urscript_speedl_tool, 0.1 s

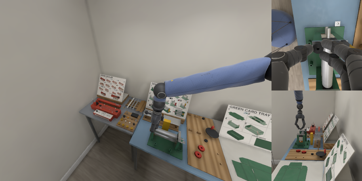R 142 641 423, 0 100 0, 49 0 87, 15, tips 0 -19 176, 15 19 178, -15 17 177. Base. Camera 828, 0 56 83, 100 0 0

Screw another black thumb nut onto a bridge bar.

speedl(in_tool([-0.001, -0.002, 0.022, 0.00, 0.00, 0.00]), a=5)
rq_move(255)
set_thumb([0.000, 0.000, 0.000])
set_index([0.000, 0.000, 0.000])
set_middle([0.000, 0.000, 0.000])
set_base([0.000, 0.000, 0.00])
